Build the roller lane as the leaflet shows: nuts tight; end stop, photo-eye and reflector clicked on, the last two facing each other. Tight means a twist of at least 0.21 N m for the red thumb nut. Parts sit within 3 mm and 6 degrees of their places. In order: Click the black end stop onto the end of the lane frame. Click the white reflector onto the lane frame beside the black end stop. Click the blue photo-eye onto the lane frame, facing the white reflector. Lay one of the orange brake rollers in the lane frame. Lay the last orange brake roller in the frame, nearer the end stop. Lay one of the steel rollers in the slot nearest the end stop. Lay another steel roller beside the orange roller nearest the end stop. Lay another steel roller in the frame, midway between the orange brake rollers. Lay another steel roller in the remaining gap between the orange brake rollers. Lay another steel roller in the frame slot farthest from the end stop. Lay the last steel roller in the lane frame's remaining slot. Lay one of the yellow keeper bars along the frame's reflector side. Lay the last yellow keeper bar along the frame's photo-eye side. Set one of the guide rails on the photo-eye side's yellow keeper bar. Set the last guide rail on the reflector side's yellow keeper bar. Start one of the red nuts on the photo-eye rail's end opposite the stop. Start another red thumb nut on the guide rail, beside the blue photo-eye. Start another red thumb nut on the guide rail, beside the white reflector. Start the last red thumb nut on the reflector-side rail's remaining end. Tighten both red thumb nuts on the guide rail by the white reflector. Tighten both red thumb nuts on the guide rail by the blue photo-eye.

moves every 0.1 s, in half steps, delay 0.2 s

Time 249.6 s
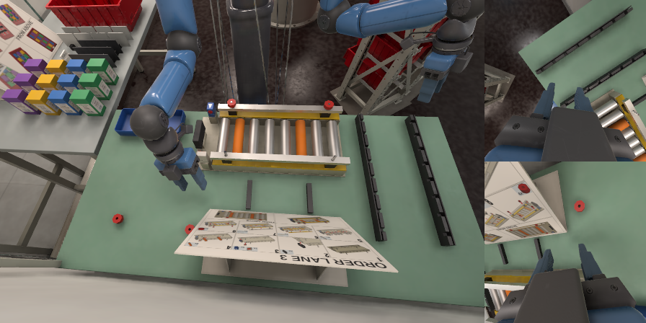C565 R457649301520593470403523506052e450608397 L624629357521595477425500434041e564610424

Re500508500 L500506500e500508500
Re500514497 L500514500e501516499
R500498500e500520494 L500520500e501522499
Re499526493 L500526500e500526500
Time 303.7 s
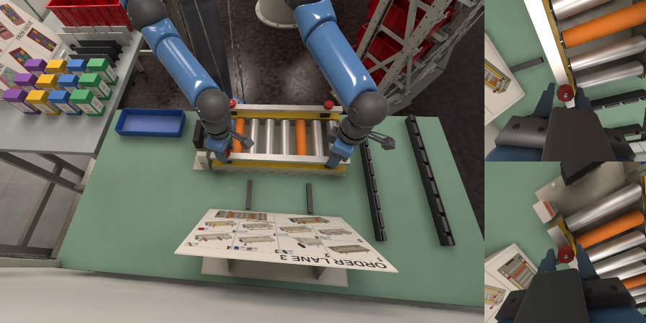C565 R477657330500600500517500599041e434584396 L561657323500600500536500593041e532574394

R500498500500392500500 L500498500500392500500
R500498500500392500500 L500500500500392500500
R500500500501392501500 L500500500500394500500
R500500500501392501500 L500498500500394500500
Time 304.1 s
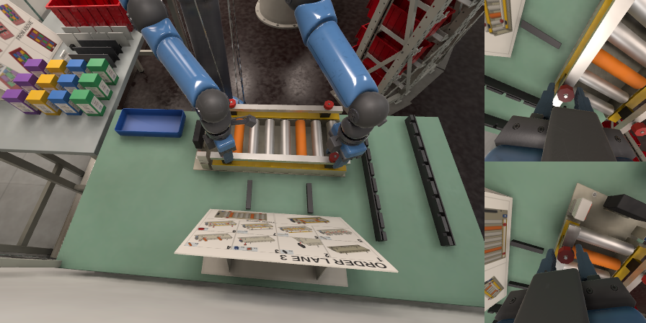C565 R477657330500600499439501579041e433585396 L561657323500600500456500590041e532574394

R501500501500392500500 L499498501500392500500
R500500503500392500500 L500498503500392500500
R499498501500392500500 L501498501500392500500
R500498500500394500500 L500500500500392500500
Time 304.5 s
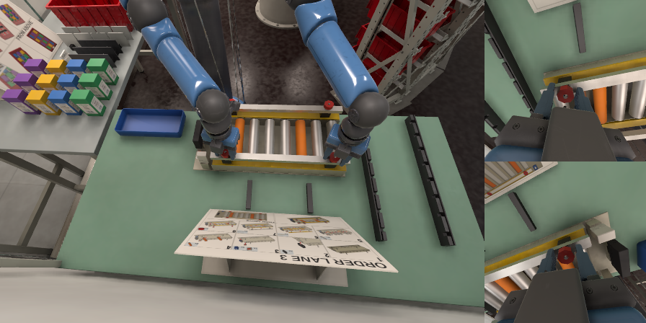C565 R477657330500600500400500508041e434584396 L561657323500600500404500528041e532575394

R500500500500394500500 L499500501500392500500
R500500500500392500500 L500500500500392500500
R499500501500392500500 L500500500500392500500
R499498501500392500500 L500498500499392501500
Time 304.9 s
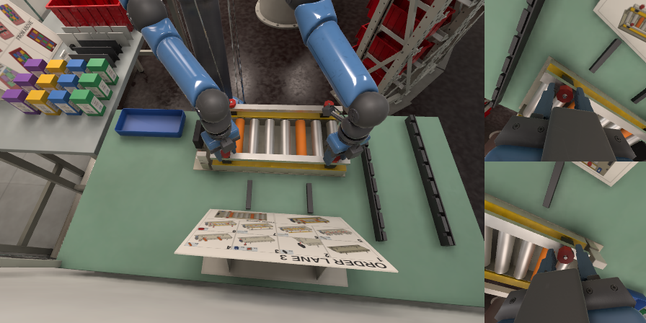C565 R477657330500600500427500432041e433584396 L561657323500600500415500448041e532574394

R500498500500392500500 L499498501499392501500
R500500500500392500500 L499500501500394500500
R500500500499392501500 L500500500500394500500
R500500500499394501500 L500498500500392500500
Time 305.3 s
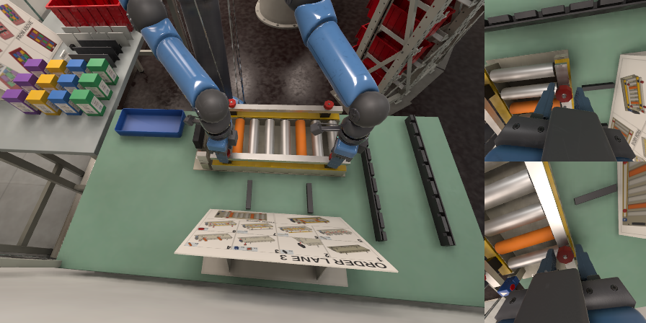C565 R477657330500600500501500400041e433584396 L561657323500600500482500402041e532575394

R501500501500392500500 L500500500500392500500
R500498500500392500500 L500500500500392500500
R499498501500392500500 L500498500500392500500
R499500501500396500500 L499498501500396500500
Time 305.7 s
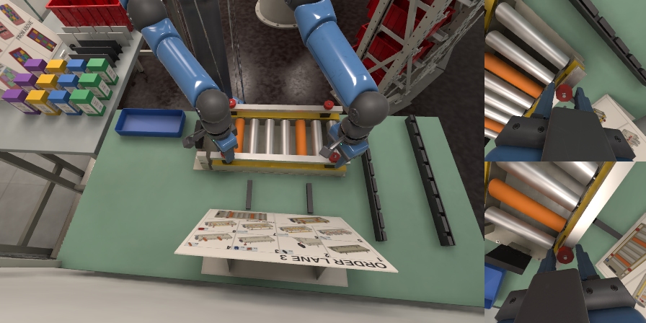C565 R477657330500600500575500434041e433584396 L561657323500600500560500420041e532575394

R500500500500412500500 L499500501500412500500
R500498500500432500478 L500500500500432500478
R500498500500462500500 L500500500500460500500
R500500500500488500500
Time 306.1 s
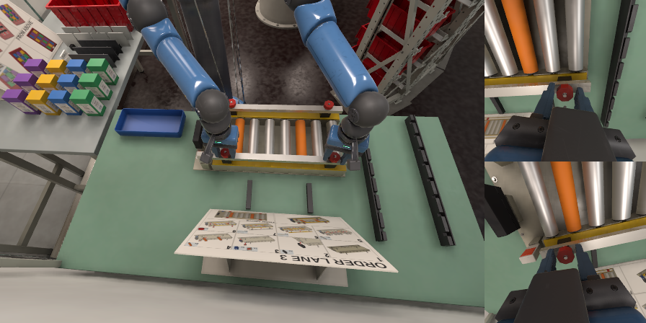C565 R477657330500600500600500500041e433584396 L561657323500600500598500480041e532574394

hold
L500498500
hold
hold
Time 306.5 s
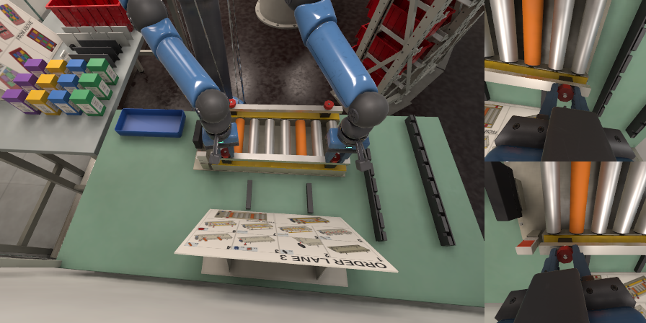C565 R477657330500600500599500511029e434584396 L561657323500600500600500491029e532574394

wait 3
L500496500
hold
hold
R499500501500526500500 L500496500500526500500
R499500501500554500500 L500496500500554500500
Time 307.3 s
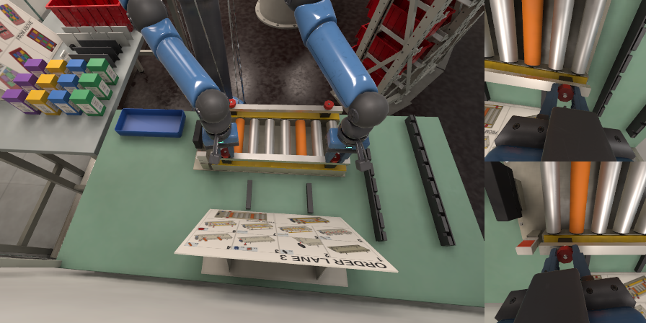C565 R477657330500600500600500508029e433584396 L561657323500600500599500488029e532575394

R499500501500576500500 L500496500500576500500
R500500500500592500500 L501496499500592500500
R500500500500598500500 L501496499500598500500
R500500500500600500500 L503496500500600500500
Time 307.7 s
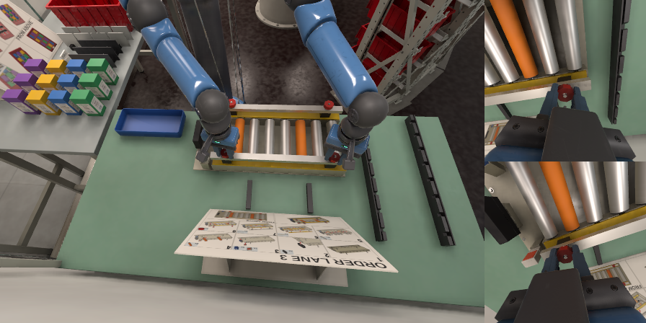C565 R477657330500600500590500457029e434584396 L561657323500600500580500440029e532575394

R500500500500600500500 L501496499500602500500
R500500500500600500500 L501496499500600500500
R500500500500600500500 L503496497500600500500
R500500500500600500500 L503496497500600500500
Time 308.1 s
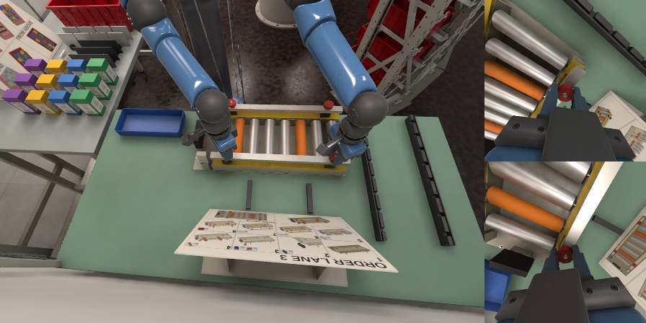C565 R477657330500600500535500406029e433584396 L560657324500600500515500401029e532575394

R500500500500600500500 L503496497500600500500
R500500500500600500500 L503496497500600500500
R500500500500600500500 L503496497500600500500
R501500499500600500500 L503496497500600500500
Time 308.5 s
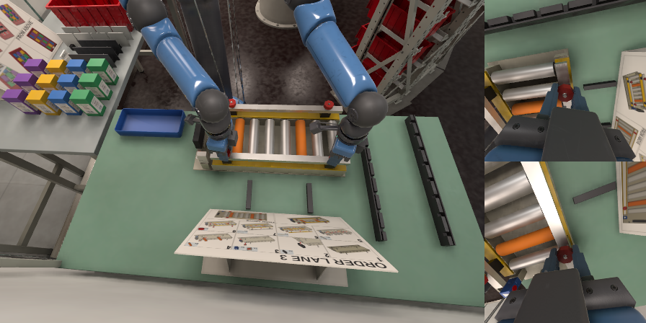C565 R477657330500600500459500409029e433584396 L561657324500600500442500419029e532575395

R501500499500600500500 L502496496500600500500
R501500499500600500500 L502496496500600500500
R501500499500600500500 L502496496500600500500
R501500499500600500500 L502496496500600500500
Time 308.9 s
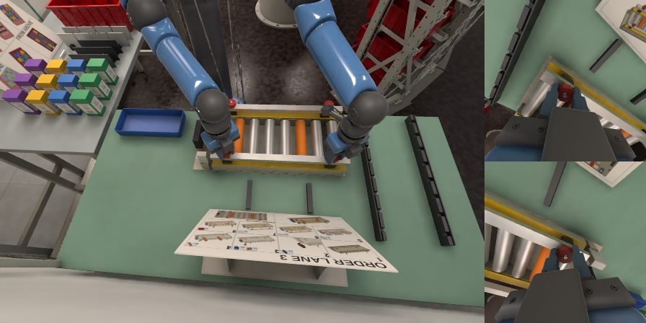C565 R477657330500600500407500463029e434584396 L561657324500600500402500482029e532575394

R500500500500602500500 L500496494500600500500
R499500499500600500500 L500496494500600500500
R499500499500600500500 L500496494497602500500
R499500499500600500500 L499496496499600501500
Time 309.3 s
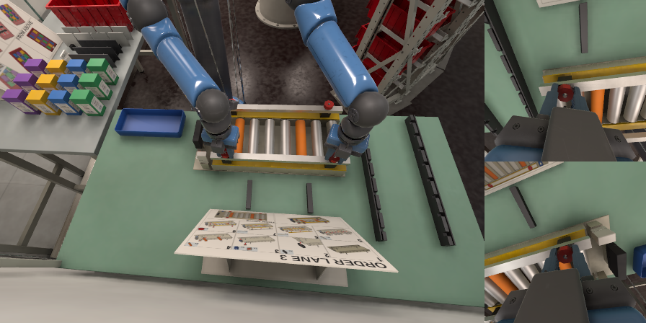C565 R477657330500600500408500539029e434584396 L561657324500600500417500556029e532574394

R499500499500600500500 L499496496500600500500
R499500499500600500500 L499496496499600501500
R499500499500600500500 L499496496499600501500
R499500499500600500500 L499496496500600500500
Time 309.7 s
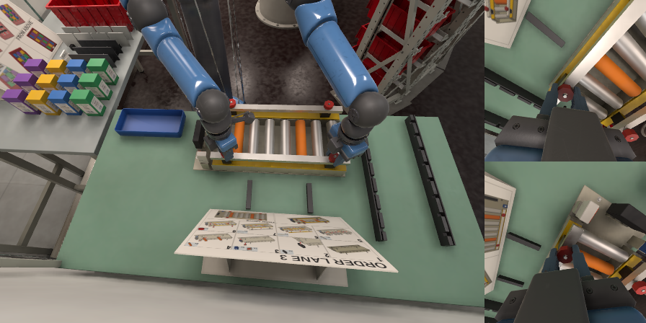C565 R477657330500600500461500592029e434584396 L561657324500600500480500598029e532574394

R499500499500600500500 L497496497500600500500
R499500499500598500500 L499496499499598501500
R499500501500584500500 L499496499499584501500
R499500501500564500500 L499496499500564500500
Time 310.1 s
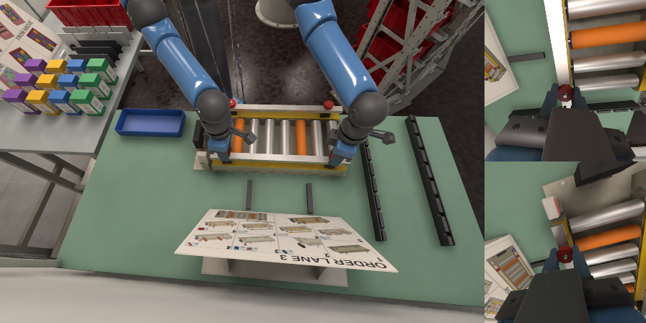C565 R477657330500600500536500593029e434584396 L561658323500600500554500584029e532574394

R499500501500536500500 L499496499500534500500
L499496499499510501500
hold
hold
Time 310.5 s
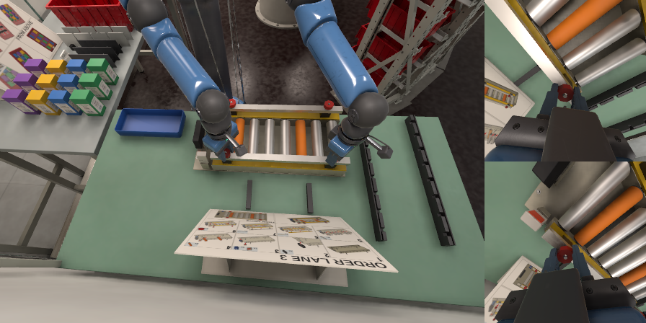C565 R477657330500600500563500578029e434584396 L561658323500600500577500564029e532574394

R499500501500500500514 L499496499500500500514
R499500501500500500512 L499496499500500500512
hold
hold
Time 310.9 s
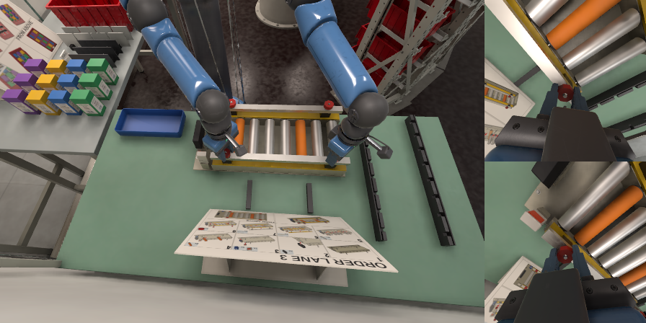C565 R477657330500600500563500578029e434584396 L561657323500600500577500564036e532574394

hold
hold
R500498500500494500500 L500500503500496500500
R500498500500472500500 L501500501499472501500
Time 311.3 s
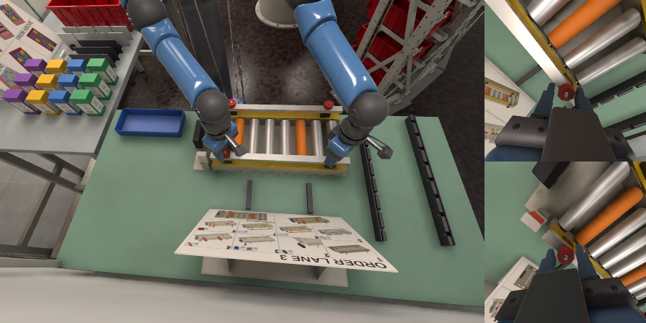C565 R477657330500600500562500578041e433584396 L561657323500600500576500565041e532574394

R500498500500446500500 L500500500500444500500
R500498500500418500500 L499500501500418500500
R500500500500400500500 L499500501500402500500
R500500500500394500500 L501500501500394500500
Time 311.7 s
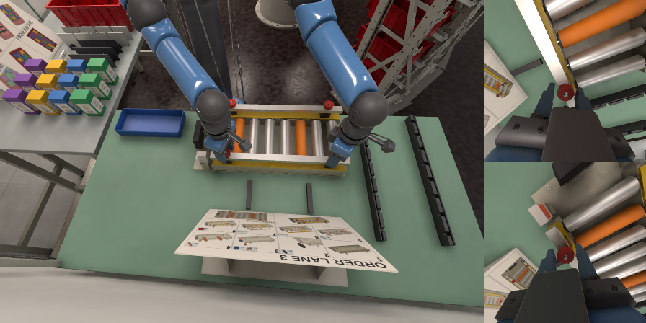C565 R477657330500600500527500596041e434584396 L561657323500600500545500589041e532575394

R500498500500392500500 L500498500500392500500
R500498500500392500500 L499498501500392500500
R499500501500394500500 L499500501500392500500
R499500501500394500500 L500500500500394500500
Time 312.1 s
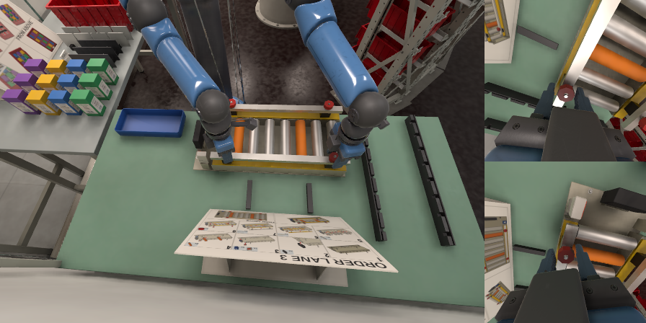C565 R477657330500600500447500585041e434584396 L561657323500600500465500594041e532575394

R500500500500392500500 L500498500500394500500
R500500500500392500500 L500498500499392501500
R500498500500392500500 L500500500499392501500
R501498501500392500500 L500500503501392501500
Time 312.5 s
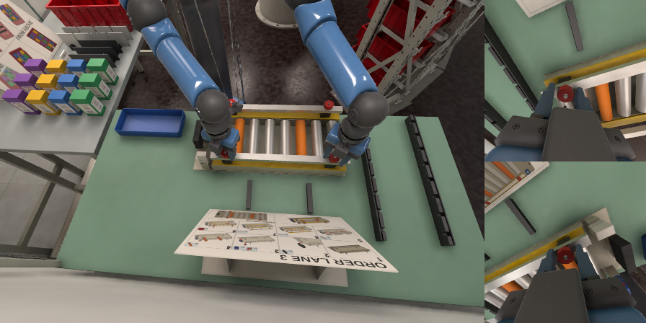C565 R477657330500600500402500519041e434584396 L561657323500600499407500538041e532575394

R501500501500392500500 L499498501501392501500
R499500501500392500500 L500498500500392500500
R499498501500392500500 L500500500500392500500
R500498500500392500500 L500500500500392500500
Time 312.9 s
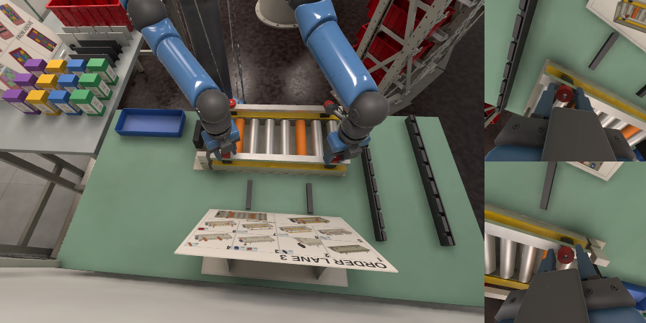C565 R477657330500600500420500440041e433584396 L561657323500600500410500457041e532574394

R500500500499392501500 L500498500500392500500
R500500500499392501500 L500498500500392500500
R500500500501392501500 L500500500500392500500
R500498500500392500500 L500500500500392500500
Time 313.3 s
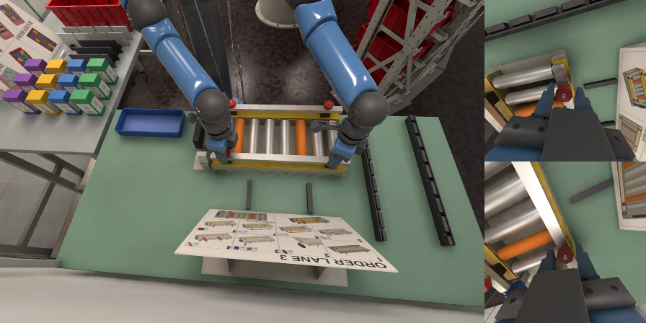C565 R477657330500600499491499400041e433585396 L561657323500600500471500404041e532574394

R500498500500394500500 L500498500500394500500
R499500501500394500500 L499498501500394500500
R500498500500392500500 L499500501500392500500
R499500501500392500500 L500500500500392500500
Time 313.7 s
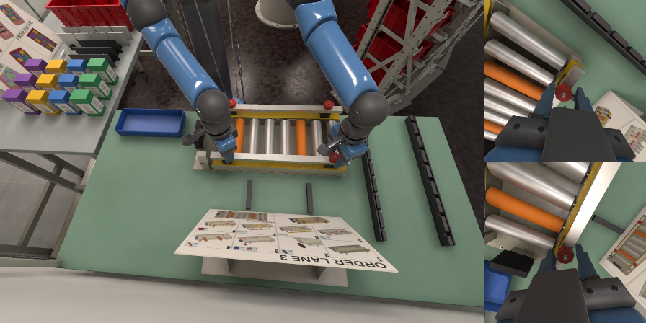C565 R477657330500600500567500426041e434584396 L561657323500600500551500414041e532574394

R500500500500396500500 L500498500500396500500
R500500500500410500500 L501498501500410500500
R501498501500432500478 L501500501500432500478
R500498503500462500500 L500500500499462499500
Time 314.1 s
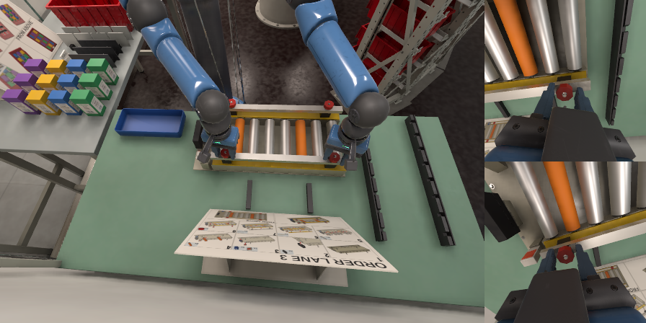C565 R477657330500600500600500494041e434584396 L561657323500600500597500475041e532574394

R499500501
hold
L500498500500500500500
hold
